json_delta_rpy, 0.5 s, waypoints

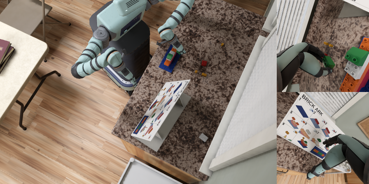R 476 -315 292, 0 0 -100, 100 0 0, 81, tips 13 -10 103, 18 89 104, 3 90 105. L 503 84 125, 1 28 -96, -100 -5 -2, 26, tips 13 -19 104, 18 -58 105, 4 -58 106. Base. Camera 1010 -648 1870, -27 19 -95, 69 73 -5

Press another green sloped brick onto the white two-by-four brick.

{"right": {"position": {"x": 0.0, "y": -0.3, "z": 0.0}, "rotation": {"roll": -0.1, "pitch": 0.0, "yaw": 0.0}}, "left": {"position": {"x": -40.6, "y": -26.3, "z": -4.3}, "rotation": {"roll": 0.3, "pitch": 0.1, "yaw": 14.3}, "grip": 0.14, "thumb": {"thumb_x": 1.2, "thumb_y": -19.7, "thumb_z": -5.3}, "index": {"index_x": -0.7, "index_y": 12.8, "index_z": -3.5}, "middle": {"middle_x": 0.2, "middle_y": 8.1, "middle_z": -2.6}}}
